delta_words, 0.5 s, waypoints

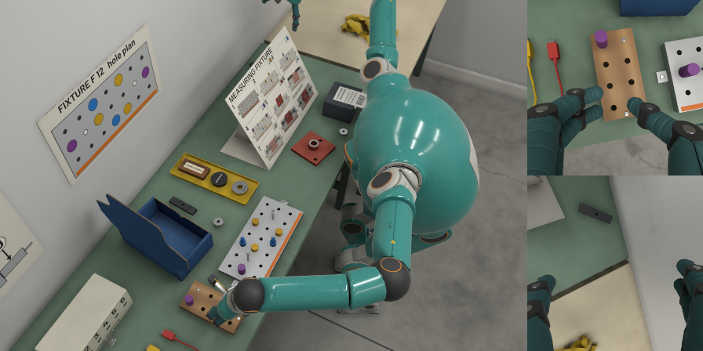R 55 1015 1530, -30 91 28, -68 -41 61, 126, tips 0 -75 146, 12 74 147, -12 74 147. L -109 1155 477, -32 91 28, 64 -1 77, 25, tips 0 22 146, 12 -21 147, -12 -21 147. Base. Camera 1272, -1 79 61, 100 1 0

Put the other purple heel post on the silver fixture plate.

R right 0 L left 90 down 23 away 45 ccw 6 tipleft 1 open 1t500499500i500500500m500501500 B500500500
